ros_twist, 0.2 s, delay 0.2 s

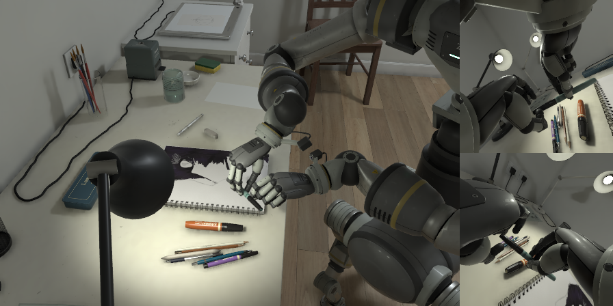R 601 -187 114, 22 9 -97, 97 -14 20, 5, tips 13 29 105, 19 47 106, 5 47 105, -8 35 48, -18 35 43. L 605 -128 122, 58 -32 -75, -74 17 -65, 13, tips 14 -22 91, 14 -57 91, 5 -37 62, -9 -34 56, -18 -33 50. Camera 1019 331 725, -47 -64 -61, -81 59 0

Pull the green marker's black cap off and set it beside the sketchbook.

right_twist: {linear: {x: 0.000, y: 0.000, z: 0.000}, angular: {x: 0.00, y: 0.00, z: 0.00}}
right_gripper: {position: 0.000}
right_thumb: {thumb_x: 0.000, thumb_y: 0.000, thumb_z: 0.000}
right_index: {index_x: 0.000, index_y: 0.000, index_z: 0.000}
right_middle: {middle_x: 0.000, middle_y: 0.000, middle_z: 0.000}
right_ring: {ring_x: 0.000, ring_y: 0.000, ring_z: 0.000}
right_little: {little_x: 0.000, little_y: 0.000, little_z: 0.000}
left_twist: {linear: {x: 0.008, y: -0.003, z: -0.014}, angular: {x: 0.00, y: 0.00, z: 0.00}}
left_gripper: {position: 0.012}
left_thumb: {thumb_x: 0.000, thumb_y: 0.000, thumb_z: 0.000}
left_index: {index_x: 0.000, index_y: 0.000, index_z: 0.000}
left_middle: {middle_x: 0.000, middle_y: 0.000, middle_z: 0.000}
left_ring: {ring_x: 0.000, ring_y: 0.000, ring_z: 0.000}
left_little: {little_x: 0.000, little_y: 0.000, little_z: 0.000}
